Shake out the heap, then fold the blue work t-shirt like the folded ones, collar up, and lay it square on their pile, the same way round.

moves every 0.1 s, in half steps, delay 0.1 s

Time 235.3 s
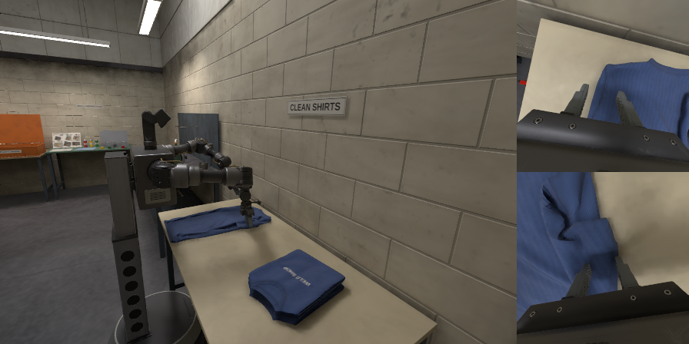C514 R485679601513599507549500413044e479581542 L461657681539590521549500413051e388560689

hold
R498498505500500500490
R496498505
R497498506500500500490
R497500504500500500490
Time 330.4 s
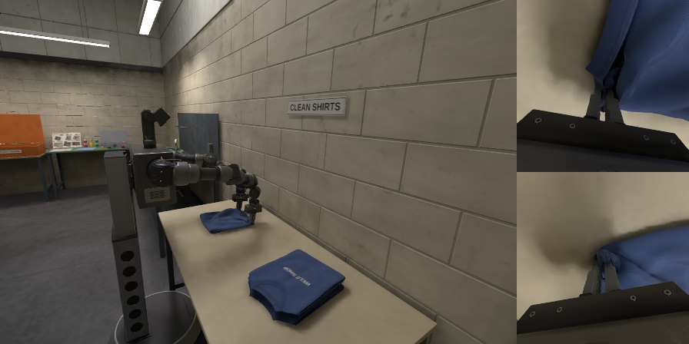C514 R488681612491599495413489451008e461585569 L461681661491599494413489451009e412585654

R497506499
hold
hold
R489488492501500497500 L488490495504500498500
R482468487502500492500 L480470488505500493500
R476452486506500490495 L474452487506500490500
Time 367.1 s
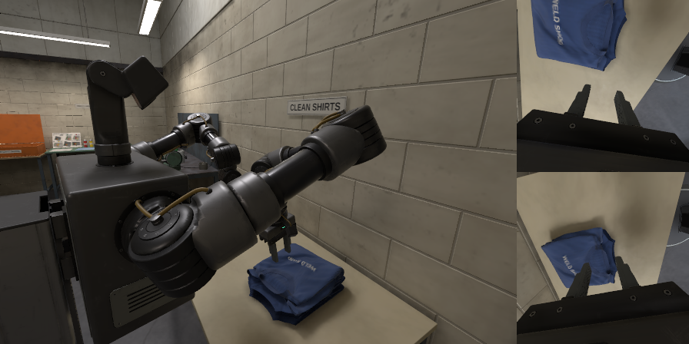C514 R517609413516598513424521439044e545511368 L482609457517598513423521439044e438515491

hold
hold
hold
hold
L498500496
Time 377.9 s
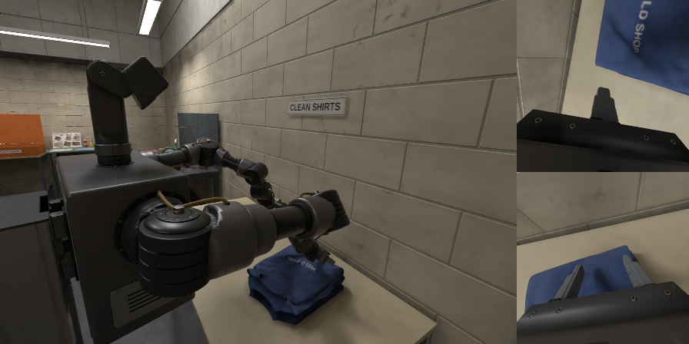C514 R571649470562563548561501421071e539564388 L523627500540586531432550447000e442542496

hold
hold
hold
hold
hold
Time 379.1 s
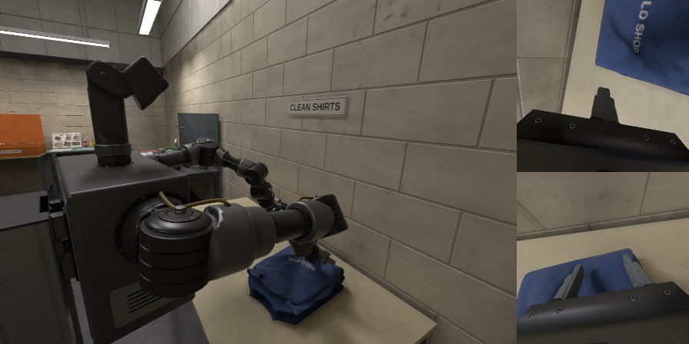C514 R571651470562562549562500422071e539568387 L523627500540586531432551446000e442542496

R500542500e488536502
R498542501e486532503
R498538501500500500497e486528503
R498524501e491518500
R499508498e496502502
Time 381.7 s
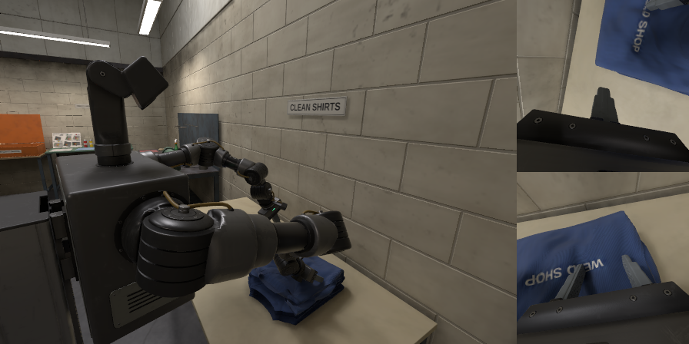C514 R557662459562561549562500422071e541574383 L523627500540586531432551447000e442542495

hold
R500500500500500500497
hold
R500492500
R499470498
R497450495499500503500
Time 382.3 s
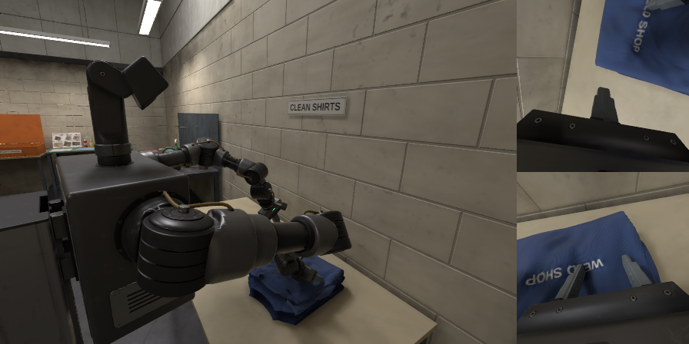C514 R557660459562561549562500422068e542573382 L523627500540586531432550446000e442542495

R495436491
R488432482495500507505
R476424470491500512500e522454481
R467420457485500518505e524446482
R463416449484500520500e518440483
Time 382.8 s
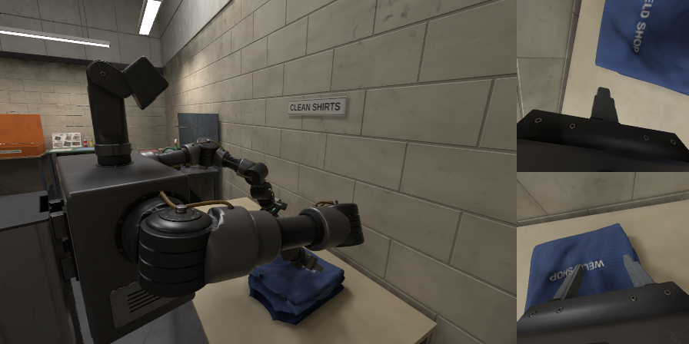C514 R552643453557569546563500422074e548562377 L523627500540586531432550446000e442541495

R459418447484502520503e514430492
R456418449482502521500e501396506
R452418451479500523503e492368507
R451416452478500526500e483350502
R455430456479502523500e478374498
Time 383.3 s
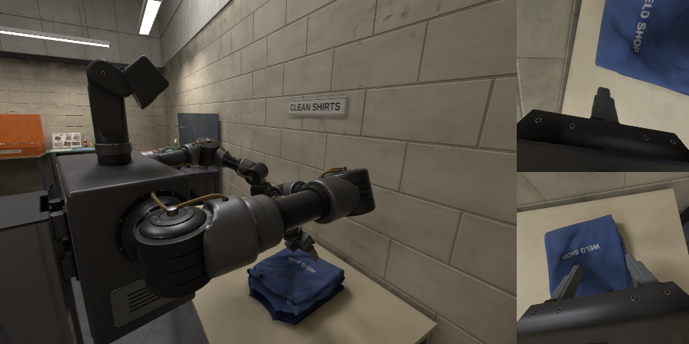C514 R542623441542584535563501422080e548537376 L523627500539586531432550446000e442542495

R471458472485502515500e485422497
R489486488
hold
hold
hold
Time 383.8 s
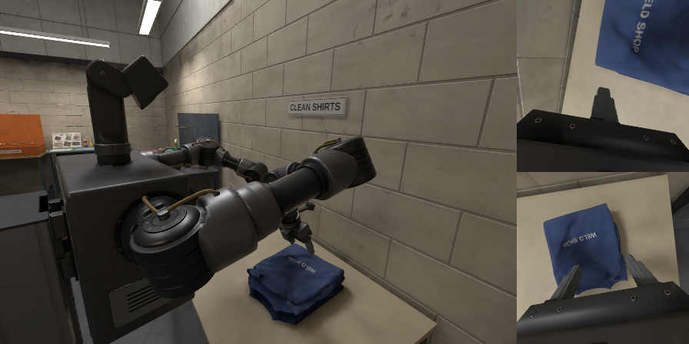C514 R538618437537588529562500422080e546527376 L523627500539586531432550447000e442541495

hold
R498498501
R496498502
hold
hold
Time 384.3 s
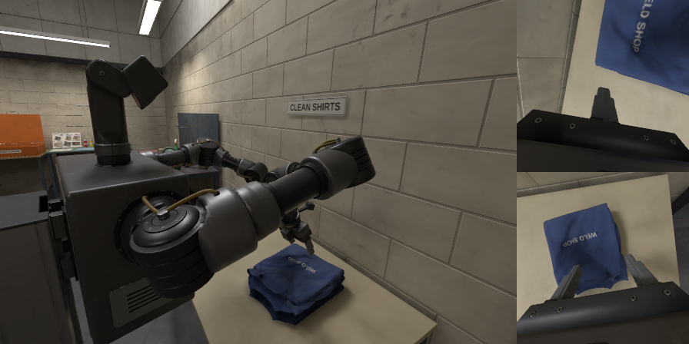C514 R538617437537588529562500422080e546527377 L523627500540586531432550447000e442541495

hold
hold
R489532492499500503491
R477566487497500506481
R470592482493500508500
R471590484493500508482
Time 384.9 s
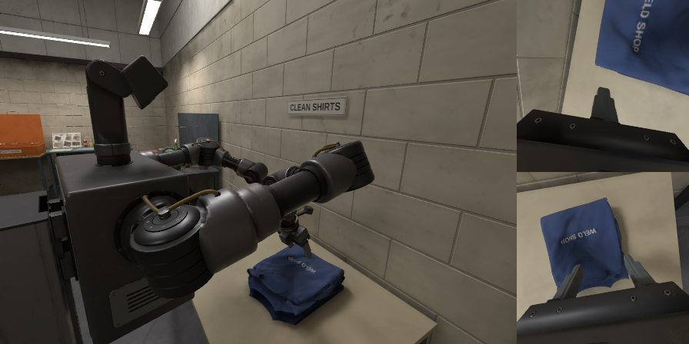C514 R535625436535590528562500422061e546534379 L523627500540586531432551447000e442541495

R473590483493500508500
R473588483493500508491e496560514
R476582486493500508500
R484570491495500507500
R490556494
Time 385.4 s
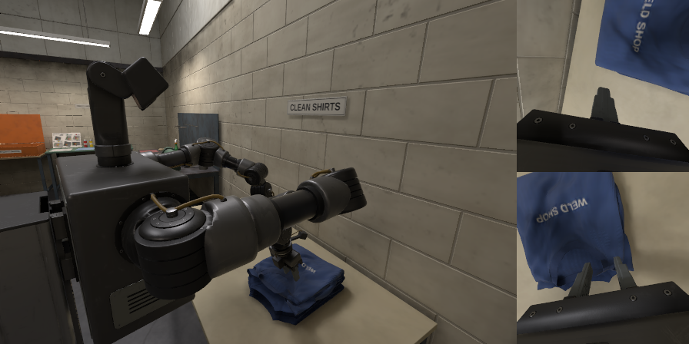C514 R529647432528593522562500422040e546549382 L523627500540586531432551447000e442542496

R494548494
R495542496
R496538497
R495538498
R496536497
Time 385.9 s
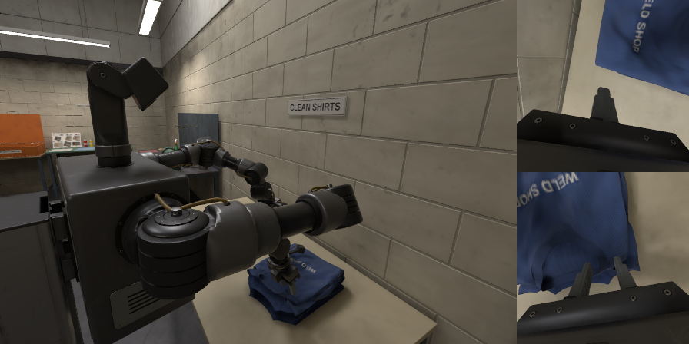C514 R528658432527594521562500421040e545558382 L523627500540586531432551447000e442542496

R497524499
R500510500
hold
R499500498500500500488
hold
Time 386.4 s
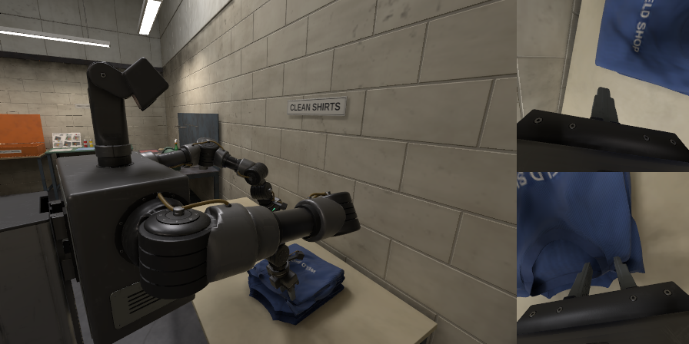C514 R527662431527594521562500422040e545561382 L523627500540586531432550446000e442542496

hold
hold
R500498500500500500491
hold
hold
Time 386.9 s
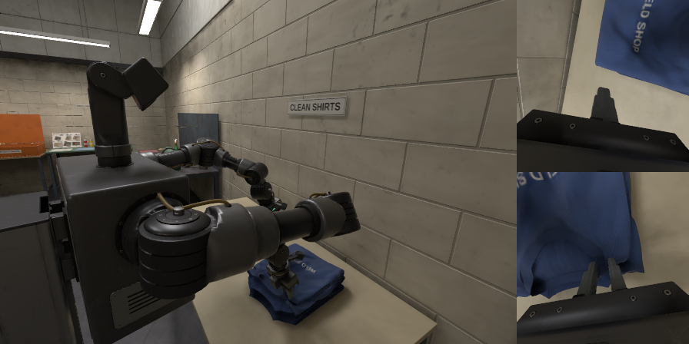C514 R527662431527594521562500421019e545560382 L523627500540586531432550447000e442542496

hold
R500500500500500500491
hold
hold
hold
R500500500500500500495
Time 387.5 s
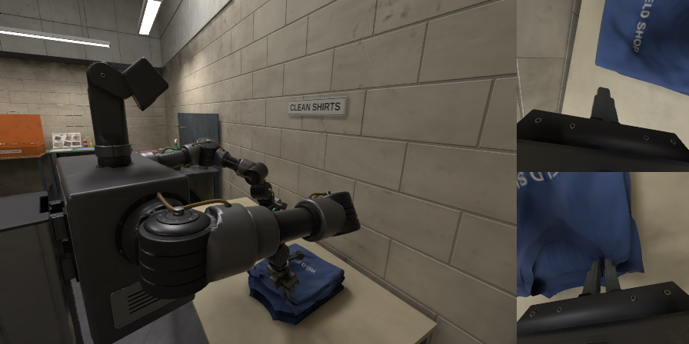C514 R527662431527594521562500421010e545560382 L523627500540586531432550447000e442542496

R500500500500500500495
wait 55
R502500499
hold
hold
hold
R493496495
R486492492
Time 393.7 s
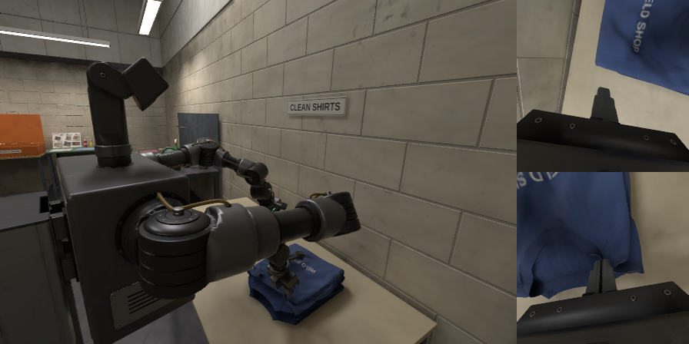C514 R527662431527594521562500421002e545560382 L523627500540586531432550446000e442542496

R483490489
R480494488
R479500486
R481504486
R481506486
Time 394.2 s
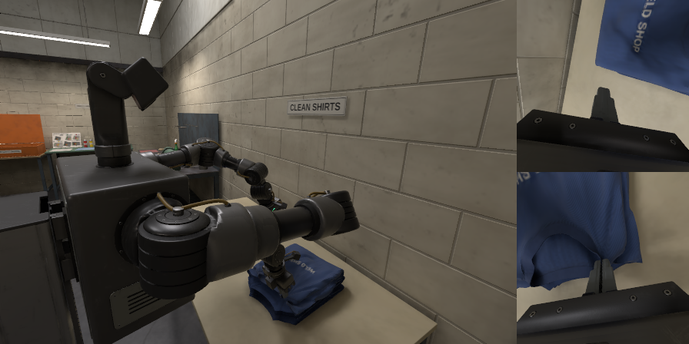C514 R523661428527594522562500422002e544560383 L523627500540586531432550446000e442542496

R482506487
R488504491
hold
R499500498
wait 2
R499502498 L487492489497500504510
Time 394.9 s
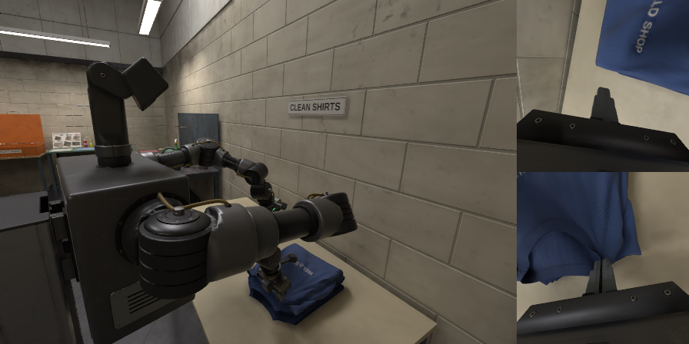C514 R520662426527594521562500421002e543561384 L523627500540586531432550446000e442542496

R499506498500500500512 L475484479496500505516
L465478474496500505500
R497502499500500500524 L464480472496500505508
R497496499e497492504 L464478472495500507500
R497494499500500500505e500486504 L467480473495500507508
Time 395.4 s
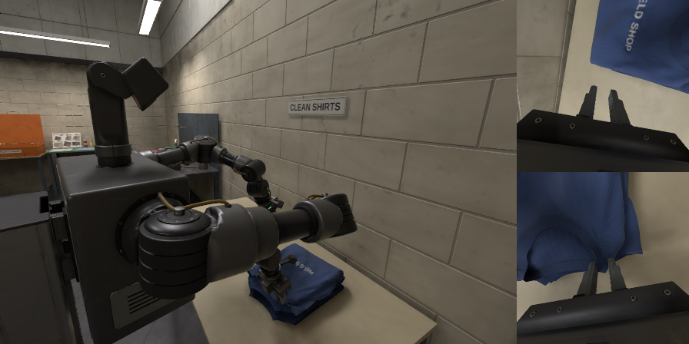C514 R520663426527594521562500421026e543562384 L517623495537588529431547445024e439537497

R498482496e502478504 L467480473495500507500
R494470494e503478501 L465482474497500506508
R492460493e504474500 L465478474496500505500
R492458493500500500513e499468503 L465478474494500506508
R495446491501500497500 L467480473495500507500
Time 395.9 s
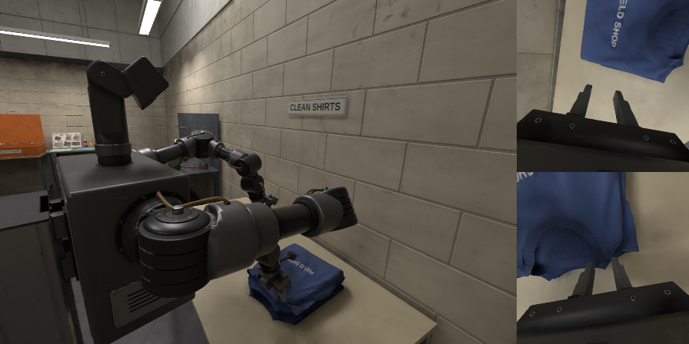C514 R519657425527594522562500422038e544556384 L508618489532591525428541444047e436532499

R494430489503500496510 L467480473495500507508
R495416487504500495500e494422506 L466480471497498506500
R497410486506500494510e482400512 L467478473496498505508
R499406485505500493500e476396511 L464478472495500507500
R497406486505500493510e473394505 L465480474494500506508e489470497
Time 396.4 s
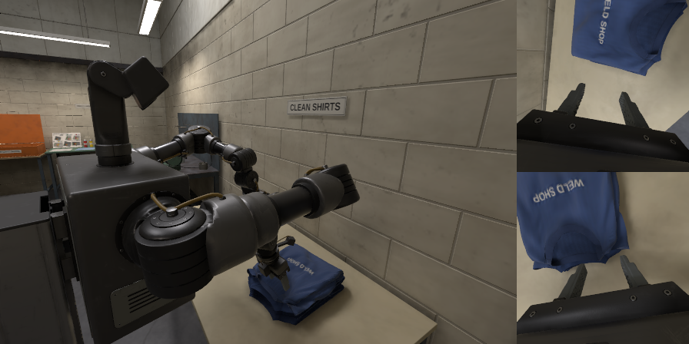C514 R518638422531592525562501422064e541536386 L500613482528594522427535442064e434527499

R498406488504500491500e472398499 L465480474495500507500e491468496
R500406488506500490510e464394497 L467480473497500506508e492462493
R501406490508500489500e463398491 L466478471497500506500e492466493
R501412493507500492500e460400485 L467480473496500505500e490474494
R500442496503500494500e470432487 L479488482496500505500e493486499
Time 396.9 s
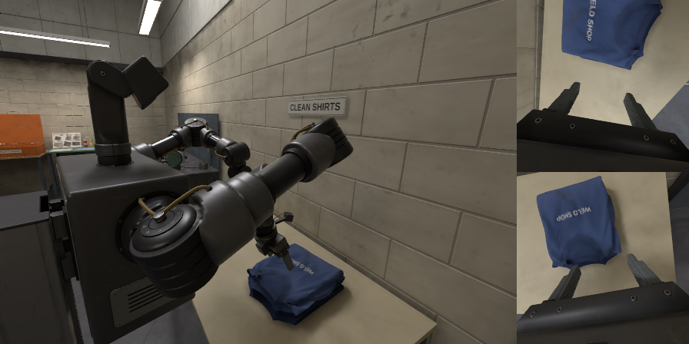C514 R518615419538588530562500422084e533511384 L492608475523596519425530441080e432519497

hold
R500498500500500500500
hold
hold
hold
